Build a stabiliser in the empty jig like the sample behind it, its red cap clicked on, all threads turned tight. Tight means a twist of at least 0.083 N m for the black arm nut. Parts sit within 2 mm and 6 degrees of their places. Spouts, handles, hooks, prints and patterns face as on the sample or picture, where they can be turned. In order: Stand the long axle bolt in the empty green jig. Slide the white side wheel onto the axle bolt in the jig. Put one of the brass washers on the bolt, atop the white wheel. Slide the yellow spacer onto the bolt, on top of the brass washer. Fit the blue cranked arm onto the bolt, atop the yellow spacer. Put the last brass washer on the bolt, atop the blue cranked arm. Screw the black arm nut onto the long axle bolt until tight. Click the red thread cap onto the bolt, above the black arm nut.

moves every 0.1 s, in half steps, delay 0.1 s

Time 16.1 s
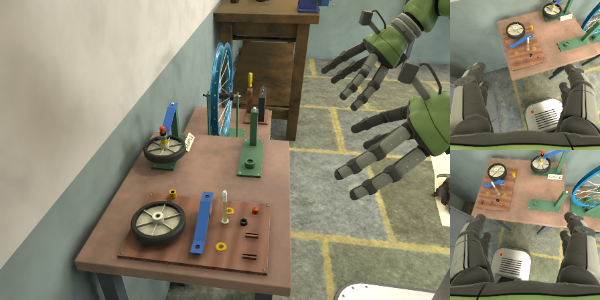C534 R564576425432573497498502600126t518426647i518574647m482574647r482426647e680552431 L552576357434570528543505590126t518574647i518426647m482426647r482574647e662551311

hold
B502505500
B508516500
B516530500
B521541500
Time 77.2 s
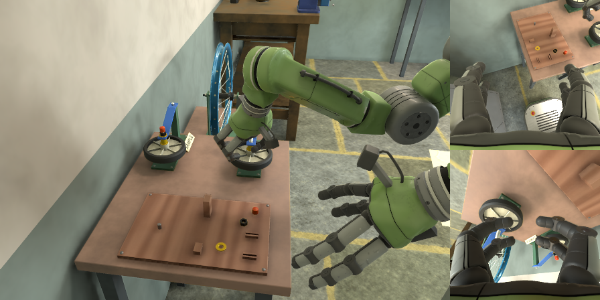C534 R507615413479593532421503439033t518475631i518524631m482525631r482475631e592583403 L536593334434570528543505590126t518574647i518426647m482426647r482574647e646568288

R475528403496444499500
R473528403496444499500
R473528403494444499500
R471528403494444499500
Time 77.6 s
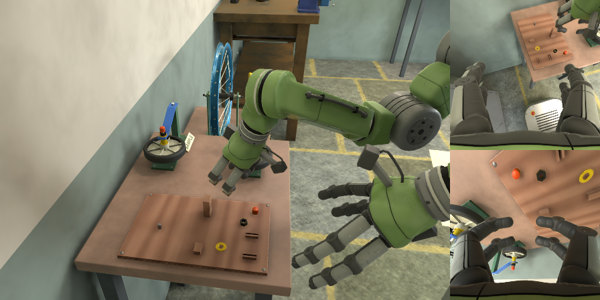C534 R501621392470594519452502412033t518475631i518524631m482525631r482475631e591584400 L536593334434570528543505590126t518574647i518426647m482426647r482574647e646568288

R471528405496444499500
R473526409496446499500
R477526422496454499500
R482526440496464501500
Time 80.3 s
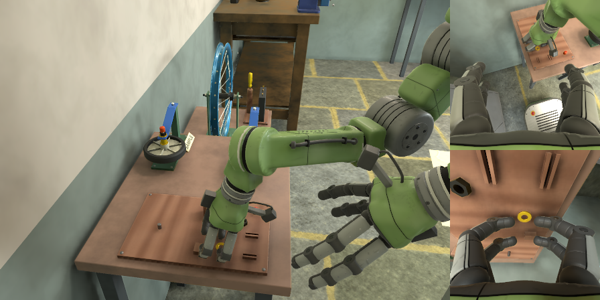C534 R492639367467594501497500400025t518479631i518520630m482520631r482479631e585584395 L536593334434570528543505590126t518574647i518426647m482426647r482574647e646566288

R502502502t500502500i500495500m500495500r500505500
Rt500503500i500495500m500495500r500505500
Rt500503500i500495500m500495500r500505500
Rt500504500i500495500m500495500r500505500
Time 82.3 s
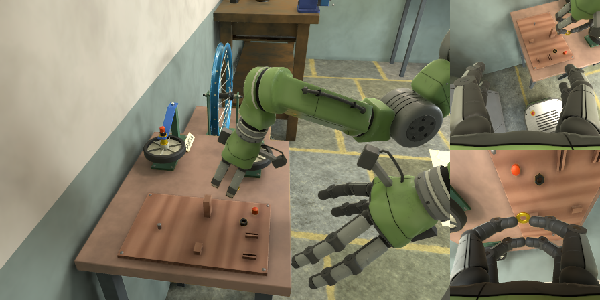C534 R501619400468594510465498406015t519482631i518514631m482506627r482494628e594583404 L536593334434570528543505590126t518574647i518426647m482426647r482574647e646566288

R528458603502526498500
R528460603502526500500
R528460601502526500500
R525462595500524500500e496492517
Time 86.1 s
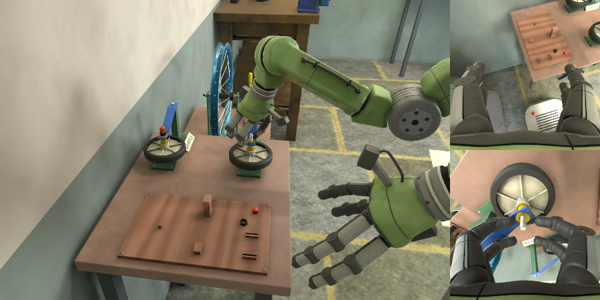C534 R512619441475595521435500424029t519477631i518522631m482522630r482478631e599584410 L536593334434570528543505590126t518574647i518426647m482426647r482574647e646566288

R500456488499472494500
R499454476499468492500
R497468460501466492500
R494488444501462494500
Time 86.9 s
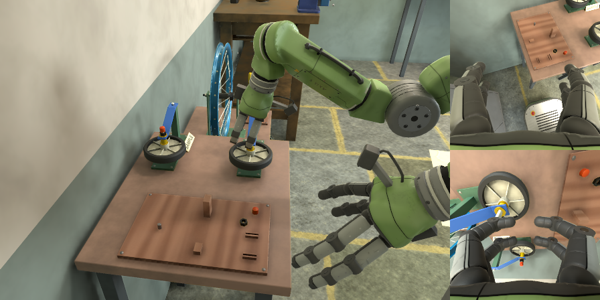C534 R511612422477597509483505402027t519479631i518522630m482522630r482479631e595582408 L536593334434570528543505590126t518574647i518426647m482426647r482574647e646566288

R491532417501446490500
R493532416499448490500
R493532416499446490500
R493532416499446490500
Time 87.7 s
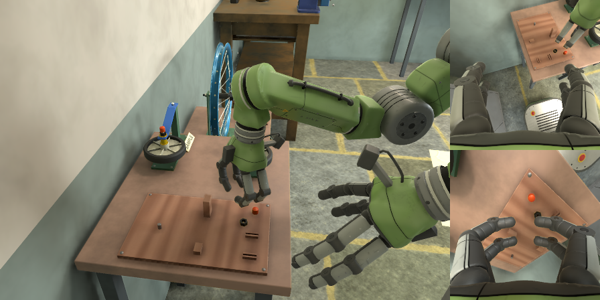C534 R507626387491600496557502418027t519479631i518522630m482522630r482479631e586582401 L536593334434570528543505590126t518574647i518426647m482426647r482574647e646566288

R498530468499480496500
R500530486
R501522496
R502510498
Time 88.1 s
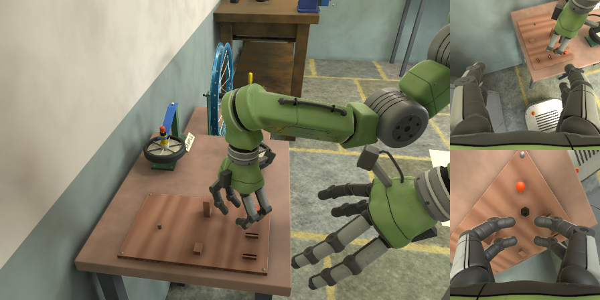C534 R507633380494600495567500426027t519479631i518522630m482522630r482479631e585582400 L536593334434570528543505590126t518574647i518426647m482426647r482574647e646566288

hold
hold
R500500502
hold
hold
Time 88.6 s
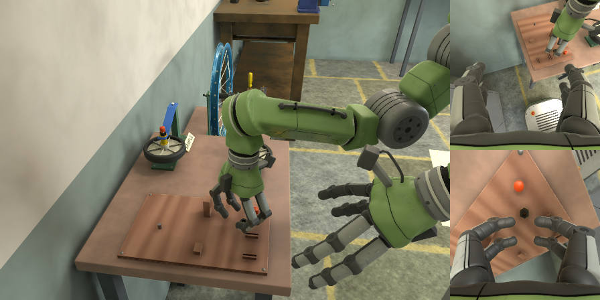C534 R507634380494600495567500426027t519479631i518522630m482522630r482479631e585582400 L536593334434570528543505590126t518574647i518426647m482426647r482574647e646566288

R502498500
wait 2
R502496500500510502500
R502492500500520502500
R502486500501532504500
R502484502501542506500
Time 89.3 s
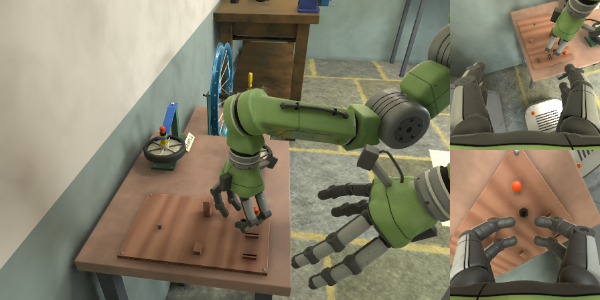C534 R507632380492600496559501420027t519479631i518522630m482522630r482479631e586582400 L536593334434570528543505590126t518574647i518426647m482426647r482574647e646566288

R502480502503550508500
R502478500503554508500e507504495 Le500498500
R502478500503556506500
R500480500501556506500
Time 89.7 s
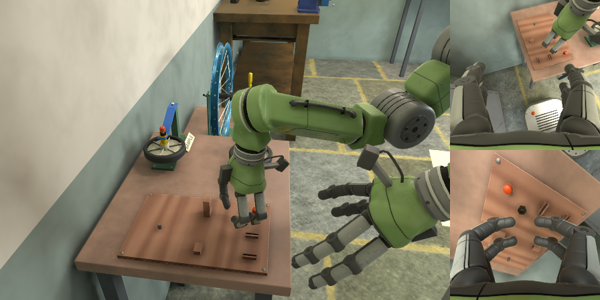C534 R507628380487599501526505404027t519479631i518522630m482522630r482479631e588583399 L536593334434570528543505590126t518574647i518426647m482426647r482574647e646566288

R502480500501556508500
R502480502503556508500
R503482506503554508500
R505488509503554506500
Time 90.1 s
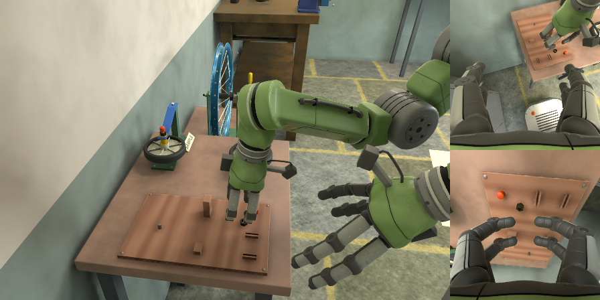C534 R507624381484598509485507401027t519479631i518522630m482522630r482479631e588581398 L536593334434570528543505590126t518574647i518426647m482426647r482574647e646566288

R506498513501556506500
R504508514501556508500
R504514514503556508500
R506516511503554508500
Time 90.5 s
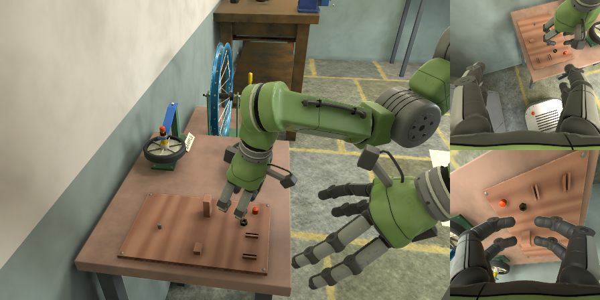C534 R507625383484597517447506415027t519479631i518522630m482522630r482479631e588580397 L536593334434570528543505590126t518574647i518426647m482426647r482574647e646566288

R504516512503554508500
R504516512503554508500
R504514512501554508500
R503514510501552506500
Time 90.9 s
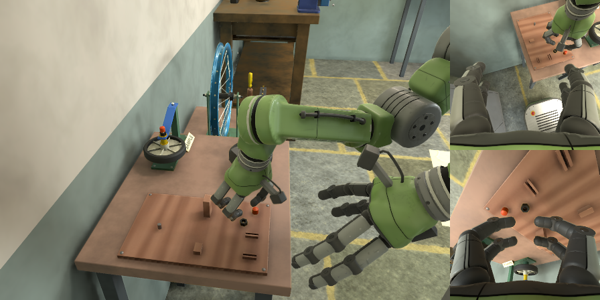C534 R508628386487596525418504443027t519479631i518522630m482522630r482479631e587579396 L536593334434570528543505590126t518574647i518426647m482426647r482574647e646566288

R503512510501544506500
R503510508503534506500
R503508506501526504500
R503504504500520502500e494504497 Le500498500
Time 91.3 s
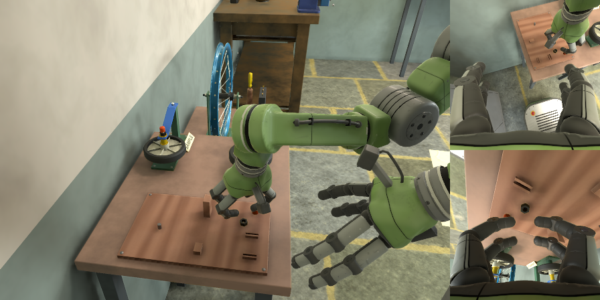C534 R509631388491595529405501469027t519479631i518522630m482522630r482479631e586578396 L536593334434570528543505590126t518574647i518426647m482426647r482574647e646566288

R503506504500512502500
R500508502500508502500
hold
R502502500
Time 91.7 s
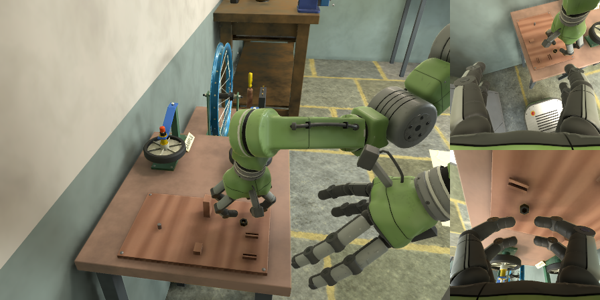C534 R509632388493595530402500478027t519479631i518522630m482522630r482479631e585579396 L536593334434570528543505590126t518574647i518426647m482426647r482574647e646566288

R502500500
hold
hold
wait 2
R502496502498490498500
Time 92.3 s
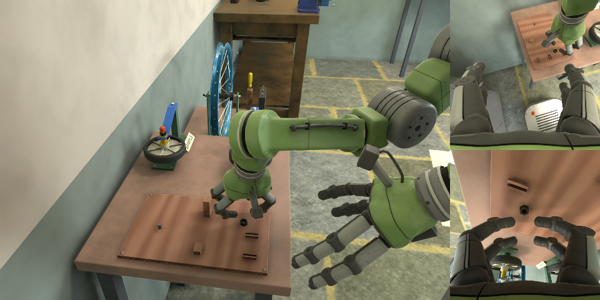C534 R509632388493595530402500478027t519479631i518522630m482522630r482479631e585579396 L536593334434570528543505590126t518574647i518426647m482426647r482574647e646566288

R502490502495480497500
R502484502495466495500
R500480502493456493500
R500480502491452493500
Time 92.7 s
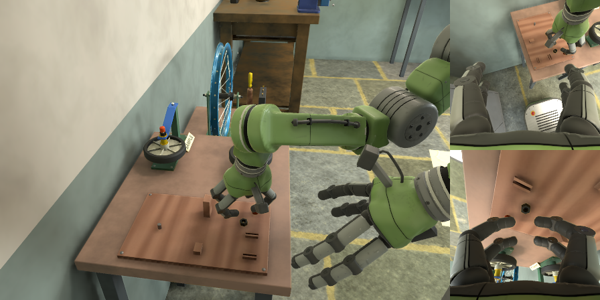C534 R509630388491596526408502460027t519479631i518522630m482522630r482479631e587580397 L536593334434570528543505590126t518574647i518426647m482426647r482574647e646566288

R498482500491452493500
R495492497493452491500
R493502493493452491500
R491512493491450491500
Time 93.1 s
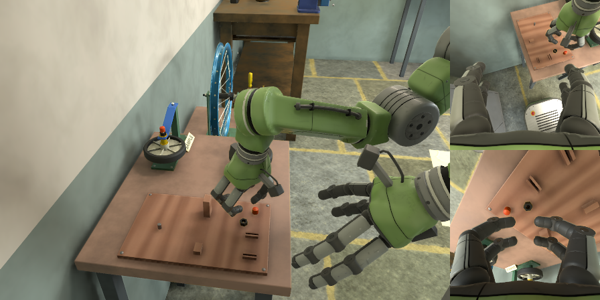C534 R508628387489598516428503431027t519479631i518522630m482522630r482479631e587580399 L536593334434570528543505590126t518574647i518426647m482426647r482574647e646566288

R491516493491448493500
R493516495491454493500
R495512495493460495500
R495510497495470495500
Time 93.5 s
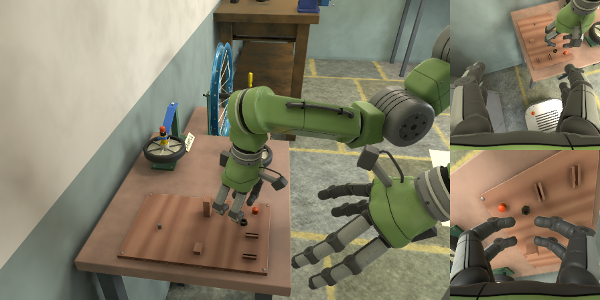C534 R506631386491599506456501410027t519479631i518522630m482522630r482479631e586581399 L536593334434570528543505590126t518574647i518426647m482426647r482574647e646566288

R498508498495478497500
R500508500498486498500
R500508500498492500500
hold
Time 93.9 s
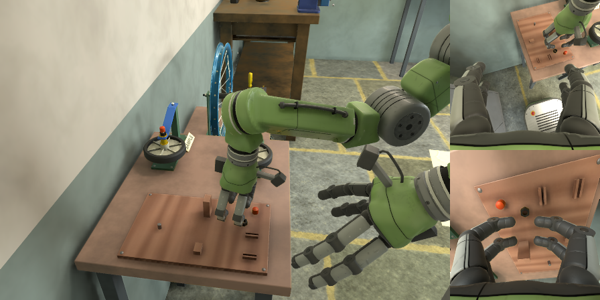C534 R505633385492600503470500405027t519479631i518522630m482522630r482479631e585581400 L536593334434570528543505590126t518574647i518426647m482426647r482574647e646566288

R502502500500498500500
hold
hold
hold
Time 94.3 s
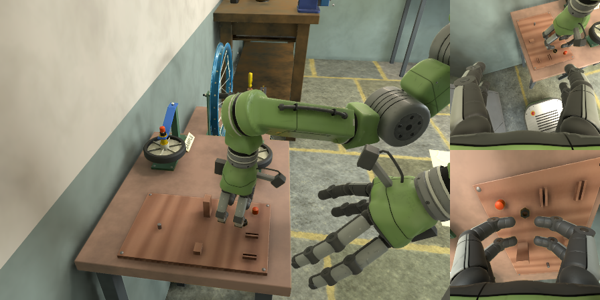C534 R505634385492600502471500404027t519479631i518522630m482522630r482479631e585581400 L536593334434570528543505590126t518574647i518426647m482426647r482574647e646566288

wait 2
R500512500500502500500
R500526500500504500500t500502500i500498500m500498500r500503500
R502530500500504500500t500504500i500495500m500495500r500505500
R502524500t500504500r500505500
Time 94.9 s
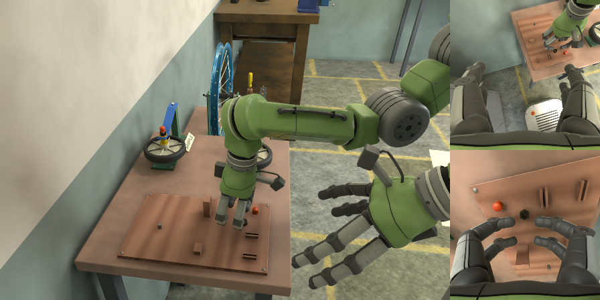C534 R505637385493600503469500405025t519479631i518521630m482521630r482480631e585582400 L536593334434570528543505590126t518574647i518426647m482426647r482574647e646566288

R502514500t500504500i500495500m500495500r500505500
Rt500503500i500495500m500495500r500505500
Rt500503500i500495500m500495500r500505500
Rt500503500i500495500m500495500r500505500
